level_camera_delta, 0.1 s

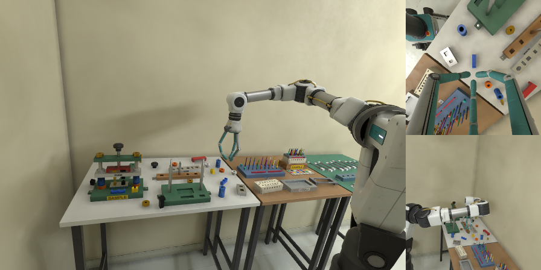R 171 379 916, 1 100 0, -48 1 88, 14, tips 0 -15 197, 11 6 196, -11 7 196. Base. Camera 515, 3 28 96, 100 -10 0

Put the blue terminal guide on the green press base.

R500564500500500501517t500493502i508505503m492504503 B500500500
